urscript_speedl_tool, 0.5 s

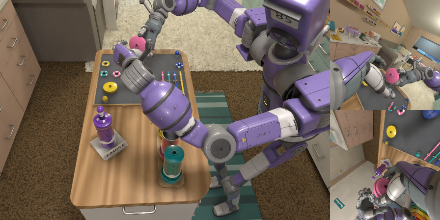R -73 545 767, -26 -21 -94, -24 96 -14, 57, tips 16 7 125, 24 79 125, 6 79 125, -10 43 56. L -70 510 688, 36 44 82, 91 4 -42, 84, tips 15 2 124, 24 -96 125, 6 -97 125, -10 -40 66. Base. Camera 849, 4 76 64, 100 -5 0

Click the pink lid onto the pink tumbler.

speedl(in_tool([0.005, -0.023, 0.013, 0.27, 0.31, 0.21]), a=5) # right
rq_move(142) # right
set_thumb([0.000, 0.000, 0.000]) # right
set_index([0.000, 0.000, 0.000]) # right
set_middle([0.000, 0.000, 0.000]) # right
set_ring([0.000, 0.000, 0.000]) # right
speedl(in_tool([0.014, -0.059, 0.030, -0.06, 0.14, -0.02]), a=5) # left
rq_move(32) # left
set_thumb([0.000, 0.000, 0.000]) # left
set_index([0.000, 0.000, 0.000]) # left
set_middle([0.000, 0.000, 0.000]) # left
set_ring([0.000, 0.000, 0.000]) # left
set_base([0.000, 0.000, 0.000])
